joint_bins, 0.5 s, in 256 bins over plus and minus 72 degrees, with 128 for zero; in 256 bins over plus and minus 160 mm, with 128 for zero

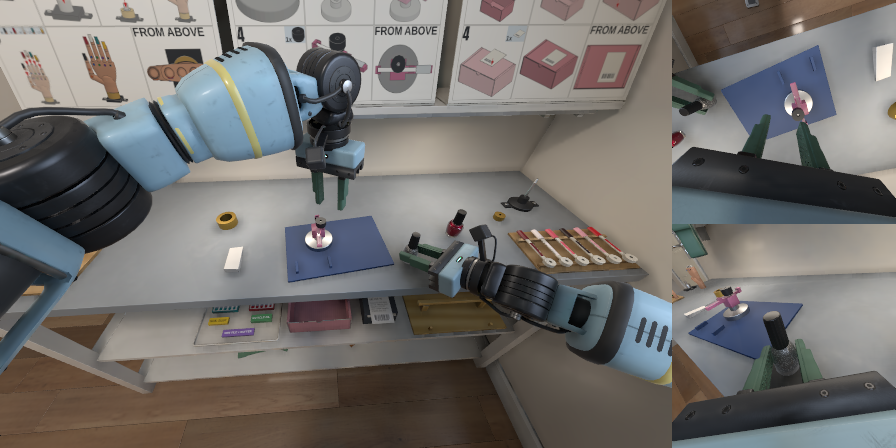R joints 78 63 -66 118 -152 16 39, 564 -180 805, 70 64 -33, 68 -74 0, 32. L joints 132 3 -86 59 -84 98 -149, 600 -1 928, 0 0 -100, 44 90 0, 38. Torso joints 304. Base. Head -1 43. Camera 228 -2 1210, 73 -2 -68, -3 -100 0

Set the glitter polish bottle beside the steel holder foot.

160 117 117 124 198 164 74 48 128 128 128 128 128 128 128 88 128 128 128 128 128 128
